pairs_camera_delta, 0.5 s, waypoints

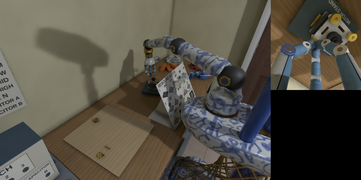R 128 -131 1257, 12 88 46, -10 47 -88, 0, tips 0 -9 147, 6 2 146, -6 3 146. Base. Camera 681, 0 -85 -53

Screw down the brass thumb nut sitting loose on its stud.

position x=+1 y=+9 z=+6 rotation rx=+1.2 ry=+7.5 rz=+3.8 thumb thumb_x=+0 thumb_y=+7 thumb_z=-3 index index_x=-8 index_y=-4 index_z=-4 middle middle_x=+7 middle_y=-4 middle_z=-4 | base forward=+0 left=+0 turn_left=+0.0
